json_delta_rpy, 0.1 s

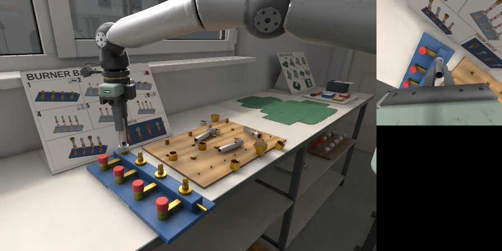R 605 -461 130, 0 0 -100, -52 -86 0, 19. Base. Camera 655 156 358, -35 -86 -36, -93 37 1

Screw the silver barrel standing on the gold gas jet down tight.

{"arm": {"position": {"x": 0.0, "y": 0.3, "z": 0.1}, "rotation": {"roll": 0.0, "pitch": 0.0, "yaw": 12.6}, "grip": 0.31}}
